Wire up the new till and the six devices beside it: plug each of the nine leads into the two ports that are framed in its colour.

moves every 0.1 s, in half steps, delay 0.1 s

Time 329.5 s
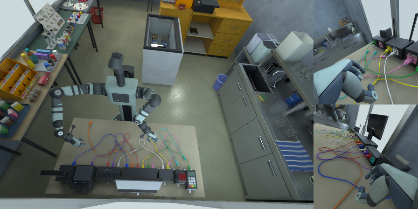C556 R379805349533589531569500427013t514522590i515557592m505537562r492533556e339725413 L520800352499590457400501504021t514484590i513437591m505464562r492466555e516703397

R518502496500440500500
R518504496500440500500
R516504497502446498500
R514502499502454500500
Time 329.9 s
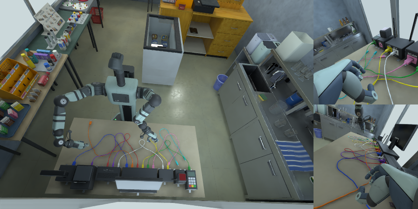C556 R382806348513589544596500471013t514522590i515557592m505537562r492533556e352732396 L521800352499590457400501503021t514484590i513437591m505464562r492466555e516703397

R510500500500466500500
R506500501500478500500
hold
hold
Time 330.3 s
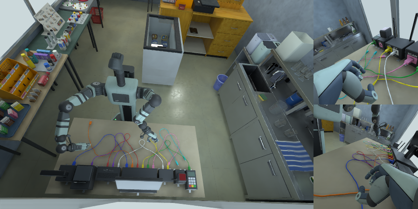C556 R384806347503588547600500494013t514522590i515557592m505537562r492533556e357735392 L521800352499590457400501503021t514484590i513437591m505464562r492466555e517703397

hold
B497499500
B488496501
B475492501
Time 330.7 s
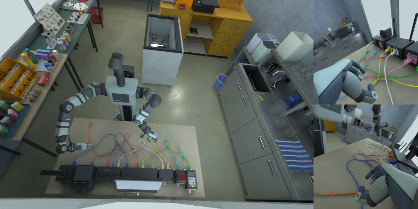C556 R383807348503588547600500494013t514522590i515557592m505537562r492533556e357735394 L520800353499591458400501503021t514484590i513437591m505464562r492466555e516703399

L498494511500500500500 B463488501
B453485502
B446482502
B444481502
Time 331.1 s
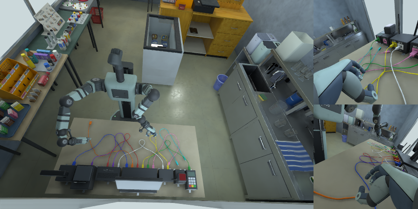C556 R379806366503588547600500494013t514522590i515557592m505537562r492533556e351735414 L516800372499591458400500503021t514484590i513437591m505464562r492466555e511703420

B444481502
B447483502
B453485502
B462487502
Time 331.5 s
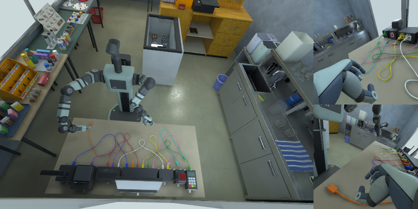C556 R372806391503588547600500495013t514522590i515557592m505537562r492533556e345736437 L509800397500591458400501502021t514484590i513437591m505464562r492466555e504703444

B474491501
B486496500
hold
hold
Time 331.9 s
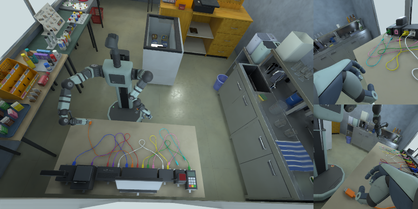C556 R369806401503588547600500495013t514522590i515557592m505537562r492533556e343736444 L506800408500591458400501502021t514484590i513437591m505464562r492466555e502704452

hold
hold
hold
hold
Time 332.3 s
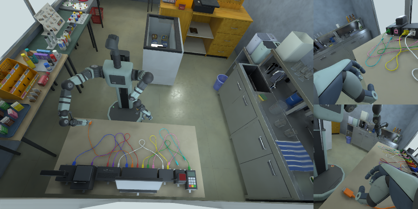C556 R370806400502588547600500495013t514522590i515557592m505537562r492533556e343735444 L507800407500591458400500502021t514484590i513437591m505464562r492466555e502703452

hold
hold
hold
hold
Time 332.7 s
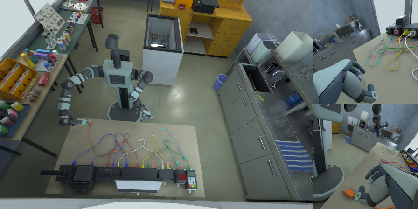C556 R370806400503588547600500495013t514522590i515557592m505537562r492533556e343735444 L506800407500591458400500502021t514484590i513437591m505464562r492466555e502703452

R501508504498500500500i500499500
R501524504496500501500
R503544505494500501500
R505560505492500500500
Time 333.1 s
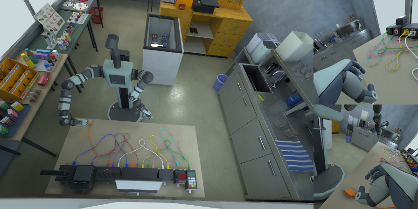C556 R370809400502589546600500495012t514522590i515557592m505537562r492533556e343736444 L507800407500591458400500502021t514484590i513437591m505464562r492466555e502703452

R505568505492500500500
R503568505492500502500
R503560505492500502500
R503548505494500501500
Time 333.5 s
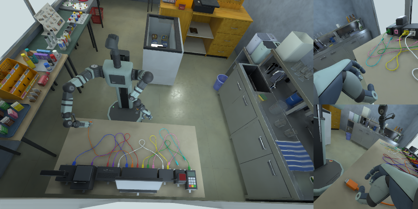C556 R370826401502591540600500495012t514522590i515557592m505537562r492533556e344744441 L506800407500591458400500502021t514484590i513437591m505464562r492466555e502703452

R503530505
R501516506
hold
hold
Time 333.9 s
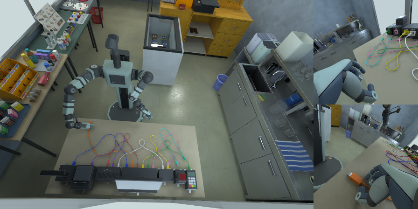C556 R371832401502592539600500495012t514522590i515557592m505537562r492533556e345747441 L507800407500591458400500502021t514484590i513437591m505464562r492466555e502703452

hold
R503504504
R503510504
R503512504
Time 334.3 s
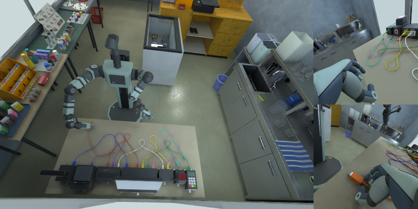C556 R371833401502592539600500495012t514522590i515557592m505537562r492533556e345748441 L507800407500591458400500502021t514484590i513437591m505464562r492466555e502703452

R502510502
R500514502
R501514504t499500501i499501501
R501514504
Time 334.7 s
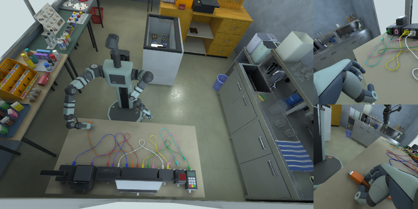C556 R371834401501592538600500495011t516522589i515556590m505537562r492533556e345749441 L507800407499591458400500502021t514484590i513437591m505464562r492466555e502703451

hold
Rt498500502i499502502
Rt497500502
Ri499503502
R501508504
R501504504t497501502i499500502
R501504504t499505501i500496501
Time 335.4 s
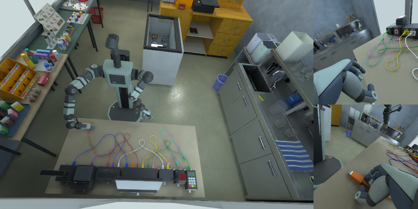C556 R371833401501592538600501495011t516523590i514556591m505537562r492533556e345749440 L507800407500591458400500502021t514484590i513437591m505464562r492466555e502704451

hold
Rt499504500i500495500
R501504506i501495500
Ri501495500
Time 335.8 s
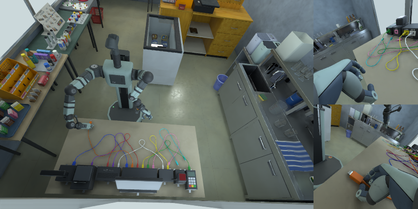C556 R371833401501592538600500495005t516527590i515551591m505537562r492533556e345749441 L507800407500591458400500502021t514484590i513437591m505464562r492466555e502703452

Rt499502500i500496500
Ri500496500
Rt499503500i500496500
Rt499503500i500496500
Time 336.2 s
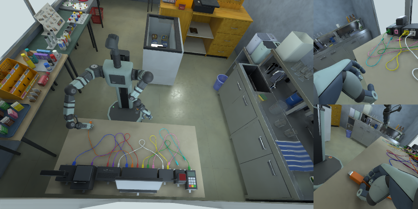C556 R371833401501592538600500495001t515528590i516547591m505536562r492533556e345748441 L507800407500591458400500502021t514484590i513437591m505464562r492466555e502703452

Rt500501500i500499500
Rt500504498i501496497m500500499r500501498
Rt501509496i502492495m500500497r500500497
Rt501510496i502491495
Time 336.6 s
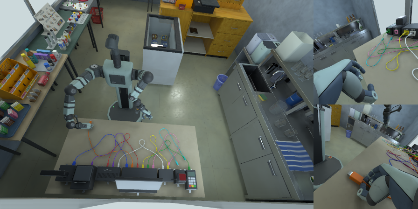C556 R371834401502592539600500495000t515530589i517545591m505537561r492534554e345749441 L507800407500591458400500502021t514484590i513437591m505464562r492466555e502703452

Rm500500497r500500498
R501496504m500500497r500500498
R501486504r500500498
R500474502t501507497i502493496m500500497r500500498
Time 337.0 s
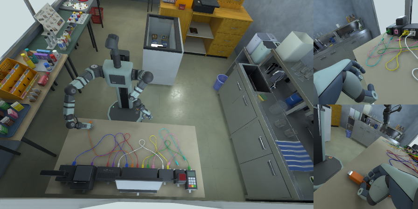C556 R371833401502592539600500495000t515530590i516545591m505537557r492534551e345747441 L506800407500591458400500502021t514484590i513437591m505464562r492466555e502703452

R500466502t500505498i501495498r500500498
R500470502t500504498i499496498m500500498r500500498
R501478504m500501498r500501498
R500488502
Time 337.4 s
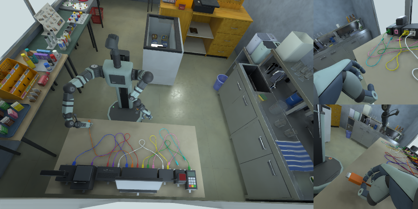C556 R371827401502592539600500495000t514530590i516545591m505537554r492534549e344743442 L507800407500591458400500502021t514484590i513437591m505464562r492466555e502703452

hold
R502498502
Rr500501499
hold
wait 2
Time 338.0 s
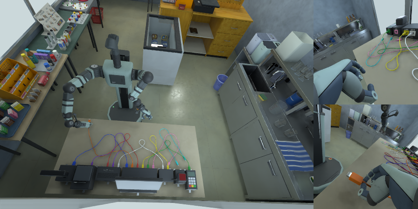C556 R371826401502592539600500495000t514530590i516545591m505538554r492536547e344743442 L507800407500591458400500502021t514484590i513437591m505464562r492466555e502703452

R503498504
hold
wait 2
R500486502500506500500
R500472500500514500500
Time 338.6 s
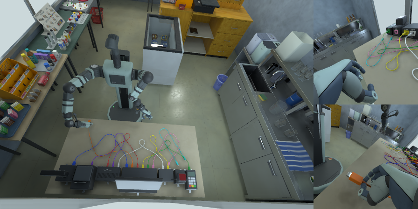C556 R371826401502592539600500494000t514530590i516545591m505538554r492536547e344741442 L507800407500591458400500502021t514484590i513437591m505464562r492466555e502703452

R500450498500528500500
R500432498502540500500
R500428498502548498500
R499438496502556498500
